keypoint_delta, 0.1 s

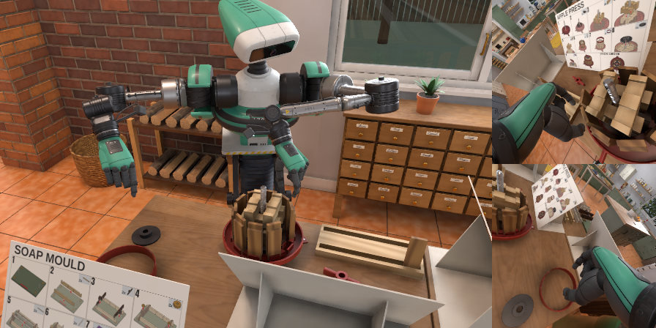R -319 546 806, 1 100 -1, 53 -1 -85, 28, tips 15 17 124, 15 77 125, 6 43 74, -10 40 66, -21 39 60. L 112 615 886, -4 100 -4, -60 0 80, 28, tips 15 -17 124, 15 -76 125, 7 -45 63, -10 -41 56, -22 -41 51. Base. Camera 1598, -1 51 86, 100 2 0

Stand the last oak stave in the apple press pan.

R500500500498500503503500496t500500500i500500500m500500500r500500500l501500500 L526494491502501496498501504t500501500i500500500m500502507r500501505l500501505 B500500500
